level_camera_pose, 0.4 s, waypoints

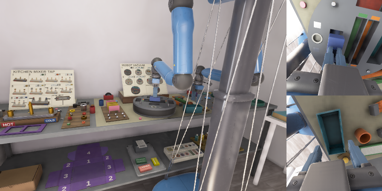R 412 330 1073, 0 100 0, -15 0 99, 68. L 96 284 1014, 0 100 0, 10 0 99, 9. Base. Camera 422, 1 28 96, 100 -4 0
R603582518500600500485500599068 L524571504500600500510500599009 B500500500

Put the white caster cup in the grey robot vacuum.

R603586518500600500485500599068 L524573504500600500510500599000
